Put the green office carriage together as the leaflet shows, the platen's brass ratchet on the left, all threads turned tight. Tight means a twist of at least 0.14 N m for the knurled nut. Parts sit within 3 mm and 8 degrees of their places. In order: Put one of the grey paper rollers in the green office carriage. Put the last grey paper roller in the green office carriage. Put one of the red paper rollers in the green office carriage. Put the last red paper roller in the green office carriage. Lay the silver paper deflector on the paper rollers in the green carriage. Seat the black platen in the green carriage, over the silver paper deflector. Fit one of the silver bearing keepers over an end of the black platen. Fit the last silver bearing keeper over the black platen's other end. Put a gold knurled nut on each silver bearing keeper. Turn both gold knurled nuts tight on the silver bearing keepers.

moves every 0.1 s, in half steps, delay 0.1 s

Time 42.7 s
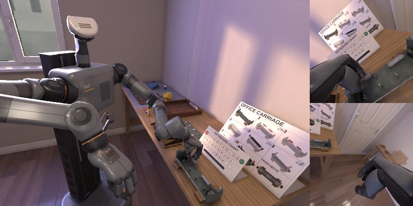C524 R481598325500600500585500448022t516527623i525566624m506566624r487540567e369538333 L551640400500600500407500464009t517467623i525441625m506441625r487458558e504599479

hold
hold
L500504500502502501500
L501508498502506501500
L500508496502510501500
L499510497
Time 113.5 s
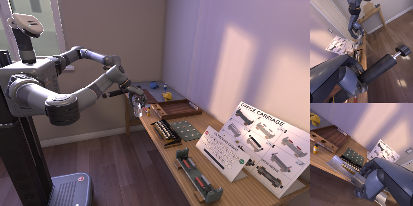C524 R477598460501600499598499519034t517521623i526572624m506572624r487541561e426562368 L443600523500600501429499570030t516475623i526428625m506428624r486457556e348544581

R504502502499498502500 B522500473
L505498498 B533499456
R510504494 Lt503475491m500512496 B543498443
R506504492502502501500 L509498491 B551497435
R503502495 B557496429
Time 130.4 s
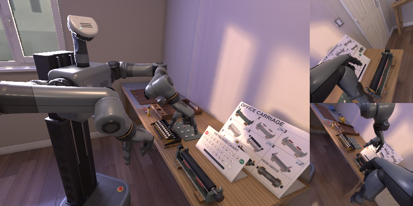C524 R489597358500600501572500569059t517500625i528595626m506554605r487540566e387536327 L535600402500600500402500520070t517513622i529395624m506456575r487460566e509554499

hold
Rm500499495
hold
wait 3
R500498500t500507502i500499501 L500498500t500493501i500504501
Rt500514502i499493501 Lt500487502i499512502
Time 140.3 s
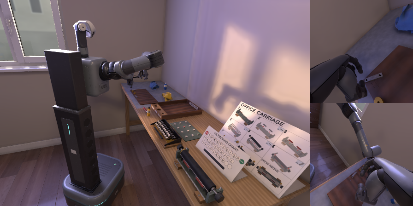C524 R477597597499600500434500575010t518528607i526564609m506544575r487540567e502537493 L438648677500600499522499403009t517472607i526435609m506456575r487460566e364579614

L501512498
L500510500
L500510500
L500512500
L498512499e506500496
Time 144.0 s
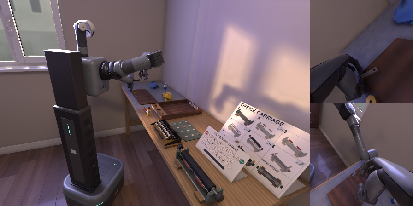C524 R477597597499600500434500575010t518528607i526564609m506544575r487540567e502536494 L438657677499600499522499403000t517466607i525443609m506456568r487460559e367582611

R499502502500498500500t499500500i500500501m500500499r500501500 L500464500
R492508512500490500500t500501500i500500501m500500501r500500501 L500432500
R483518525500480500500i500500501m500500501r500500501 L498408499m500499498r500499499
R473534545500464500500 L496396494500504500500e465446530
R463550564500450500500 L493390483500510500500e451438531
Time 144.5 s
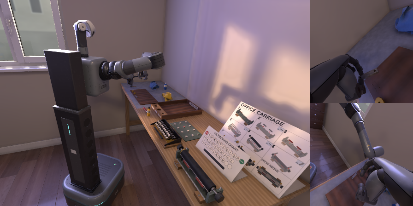C524 R474600601499600500426500567009t518529607i525564609m506544575r487540567e507545503 L438640677499600499522499402000t517466607i525443609m506455564r487458557e360573617

R455560576500440500500 L481398462498522499500
R451560581501436498500 L468414439497536501500
R446560581501436498500e474578637 L455428420497546501500
R447562579501436498500e455560636 L451440411498552499500
R450566578501436498500e437548636 L451446406498556499500
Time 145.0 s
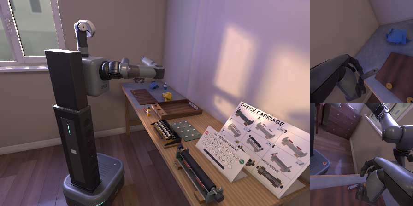C524 R463615620499600499402500521008t518529607i525564609m506544575r487540567e506566532 L432617664500600500496500400000t517466607i525443609m506455564r487458557e340563623

R454572573500440500500 L452448407497554501500
R467586553502456501500 L455450411499552502500
R481590529503476499500 L460456420500546500500e419470482
R493574510 L470466436497536501500
R500548500 L483478458497524501500
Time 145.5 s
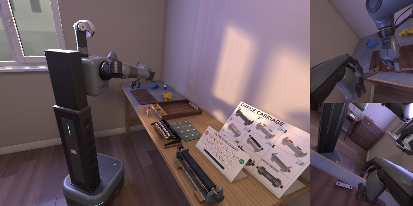C524 R453638637500600499403500474008t518529607i525564609m506544575r487540567e487580561 L418602639501600501447501415000t517466607i525443609m506455564r487458557e311554620

R503526499 L493490479497512501500
hold
R500500500500500500500
R500498500
hold
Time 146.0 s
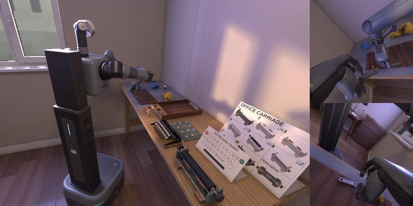C524 R453643637500600500403500474008t518529607i525564609m506544575r487540567e487581561 L416600635500600500440500420000t517466607i525443609m506455564r487458557e309553619

hold
hold
R500502500
R500504500
R498508499
R498512499
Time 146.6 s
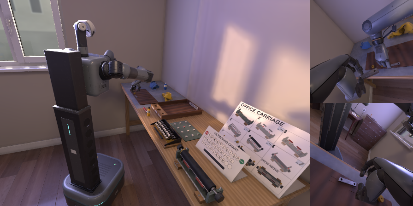C524 R453644637500600500403500475008t518529607i525564609m506544575r487540567e487581561 L416600635500600500440500420000t517466607i525443609m506455564r487458557e309553619

R500512500502500501500
R500510500 Li499512492r500499500
R500510500
R500510500
R500510500500498500500
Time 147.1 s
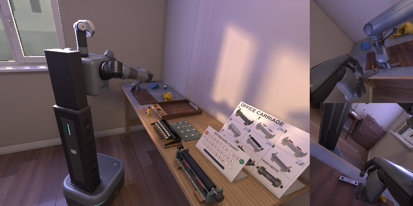C524 R453647637499600501403500475008t518529607i525564609m506544575r487540567e486583561 L416600635500600500440500420000t517466607i525443609m506455564r486457557e309553619

R500512500
R500512500
R500512500
R498510499
R498510499
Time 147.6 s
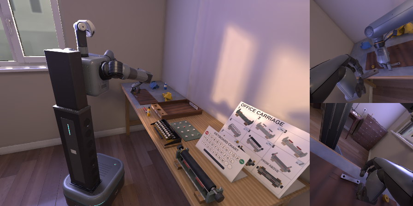C524 R453650637499600501404500474008t518529607i525564609m506544575r487540567e485584562 L416600635500600500440500420000t517466607i525443609m506455564r486457557e309553619

R500512500
R501512498 Lt503489496
R501510498
R500510500
R500510500
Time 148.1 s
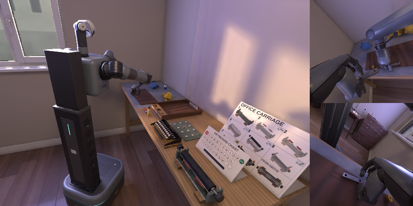C524 R453653637499600501404500474008t518529607i525564609m506544575r487540567e484586562 L416600635500600500440500420000t517466607i525444609m506455564r486457557e309553619

R500510500
R500510500
R500512500
R500500500t499500501i500501500
Ri500501500
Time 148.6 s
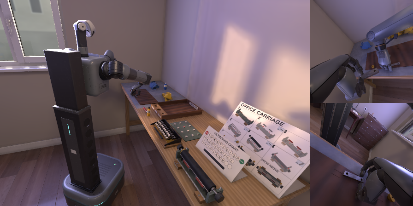C524 R453655637500600501403500474008t518529607i525563609m506544575r487540567e483586562 L416600634500600500440500420000t517466607i525444609m506455564r486457557e309553619

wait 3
Rt500499501
R500500500
R500498500
R500498500t500499501
hold
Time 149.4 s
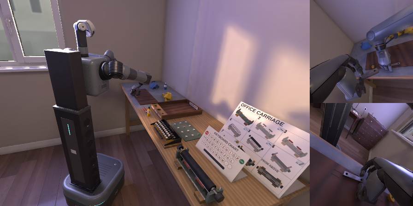C524 R453654637499600501404500474009t517528608i526564609m506544575r487540567e483586562 L416600635500600500440500420000t517466607i525444609m506455564r486457557e309553619

hold
Rt500504500i500495500
Rt500505499
Ri500495500
Ri500495500
Rt500496500i500495500
Rt500498500i500499499r500500499
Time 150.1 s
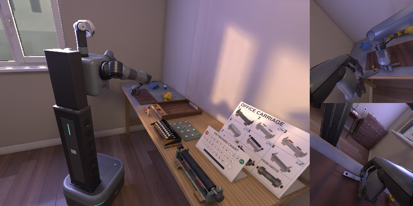C524 R453654637499600501404500474002t517533607i525559609m506544575r487540567e483586562 L416600635500600500440500420000t517466607i525444609m506455564r486457557e309553619

Rt501502498i500496497m500500498r500500497
Rt501508496i500494495m500500497
Rt501510496i499491495m500500497r500500497
Rt500505498i499495497m500500497r500500497
R500502500t500506499i499493497m500500497r500500497
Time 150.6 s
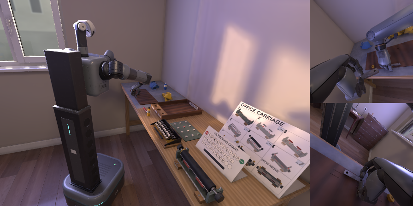C524 R453654637499600501404500474000t518534606i525557608m506544572r487540564e483586562 L416600635500600500440500420000t517466607i525444609m506455564r486457557e309553619

Ri499492496m500500497r500500497
R500504500t501506499i499491496m500500497r500500497
Rt501507498i499490494m500500497
Rt501508497i499489493m500500497r500501497
Rt502510497i499488492m500500497
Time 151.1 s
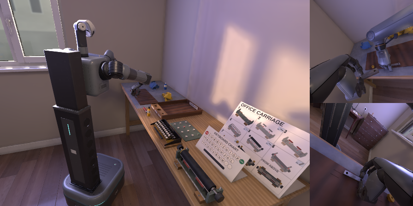C524 R453654637499600501403500474000t517534606i525557609m506544567r487540559e483586562 L416600634500600500440500420000t517466607i525444609m506455564r486457557e309553619

Ri499487492m500500497
Rr500501499
Rm500501498r500501499 Lt504489495i499513491
R500492500
R500476500
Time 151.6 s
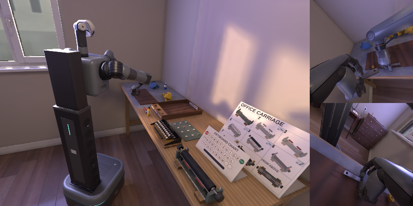C524 R453654637500600501403500474000t517534606i525557609m506544564r487542557e484586562 L416600634500600500440500420000t517466607i525444609m506455564r486457557e309553619

R502448501
R500418500t502511494
R504396497500504500500
R511384496500512500500e533452483
R527390491499526502500e542454465
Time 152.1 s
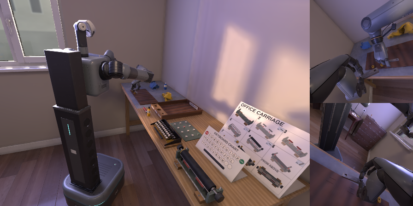C524 R453634637500600501403500476000t517533608i525555609m506545563r487542557e490577559 L416600635500600500440500420000t518466607i525444609m506455564r486457557e309553619

R549408482499546502500e554460442
R563426476499558502500e557466421
R572438473499564502500e552468414
R572448473499566502500e544464412
R571450475500566500500
